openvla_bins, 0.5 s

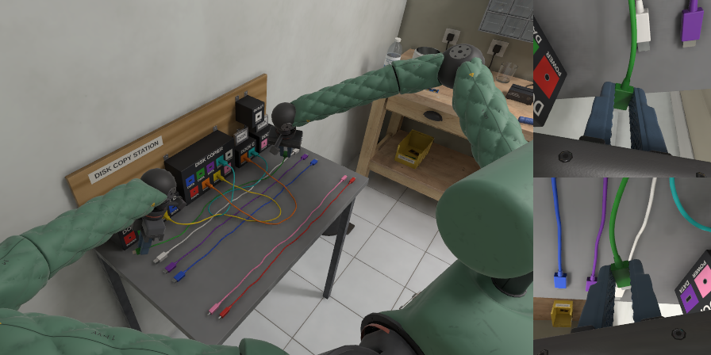R 69 -89 1332, 5 49 87, -97 -17 15, 16. L -336 189 1002, -33 81 48, 47 59 -66, 16. Camera 875, 3 -76 -65

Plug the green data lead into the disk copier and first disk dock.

90 143 63 130 76 83 0 138 120 132 127 183 175 0
